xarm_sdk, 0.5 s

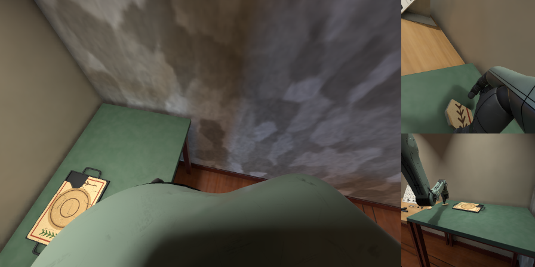R 337 547 51, 0 -1 -100, 38 93 0, 47, tips 19 11 149, 19 101 150, 8 53 89, -14 48 80. Base. Camera 84 -42 849, 41 -33 -85, -62 -78 0
arm.set_servo_cartesian([337.4, 547.3, 51.4, -179.7, 0.1, 157.9])
arm.set_gripper_position(344)
arm.move_thumb(19.1, 11.2, 148.8)
arm.move_index(19.0, 101.3, 150.1)
arm.move_middle(8.2, 52.7, 89.1)
arm.move_ring(-13.6, 48.2, 79.7)
base.move(0.0, 0.0, 0.0)

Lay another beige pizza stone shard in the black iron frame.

arm.set_servo_cartesian([337.3, 547.6, 31.0, -179.8, 0.0, 157.9])
arm.set_gripper_position(287)
arm.move_thumb(19.1, 18.2, 148.8)
arm.move_index(19.0, 95.3, 150.1)
arm.move_middle(8.2, 52.7, 89.2)
arm.move_ring(-13.6, 48.2, 79.8)
base.move(0.2, 0.0, 0.0)
